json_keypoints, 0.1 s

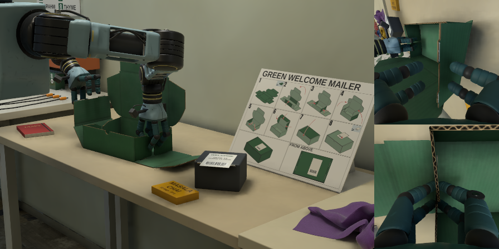R 477 -80 41, 0 0 -100, -10 100 0, 0, tips 19 -4 130, 19 9 127, -19 6 127, -19 -8 128. L 443 199 143, 7 -74 -67, -6 67 -74, 36, tips 19 26 111, 19 -26 111, -19 -26 111, -19 26 111. Base. Camera -624 -1462 524, 65 72 -23, 74 -67 -1
{"right": {"points": [476.3, -80.2, 160.6, 477.8, -90.0, 40.5, 475.9, -70.1, 40.6], "thumb": [18.5, -4.4, 130.5], "index": [18.6, 9.4, 127.2], "middle": [-18.6, 6.3, 127.4], "ring": [-18.6, -7.6, 128.3]}, "left": {"points": [434.7, 287.7, 223.9, 441.7, 218.2, 122.4, 445.0, 180.6, 163.9], "thumb": [18.6, 26.0, 110.7], "index": [18.6, -26.2, 110.6], "middle": [-18.6, -26.0, 110.5], "ring": [-18.6, 26.3, 110.8]}, "base": [0.0, 0.0, 0.000]}

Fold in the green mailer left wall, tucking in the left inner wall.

{"right": {"points": [477.7, -80.3, 156.4, 478.6, -90.1, 36.4, 476.7, -70.2, 36.4], "thumb": [18.6, 5.2, 125.6], "index": [18.6, -1.4, 122.5], "middle": [-18.6, -3.2, 123.2], "ring": [-18.6, 2.1, 124.1]}, "left": {"points": [435.0, 270.7, 221.5, 442.5, 201.0, 120.2, 446.1, 163.7, 161.5], "thumb": [18.6, 26.7, 110.4], "index": [18.6, -26.7, 110.4], "middle": [-18.6, -26.9, 110.8], "ring": [-18.6, 26.4, 110.8]}}
